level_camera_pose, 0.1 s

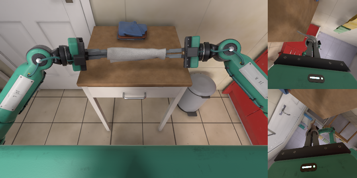R 123 353 404, -96 21 17, 4 72 -70, 5. L -116 348 401, 91 24 35, 16 -96 24, 4. Base. Head 0 56. Camera 1288, 0 83 56, 100 0 0
R531588351404521517504572430005 L471587350591524535516404524004 B500500500 E500500

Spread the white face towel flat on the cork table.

R531589351404522518506578438005 L471588350589525538523403509001
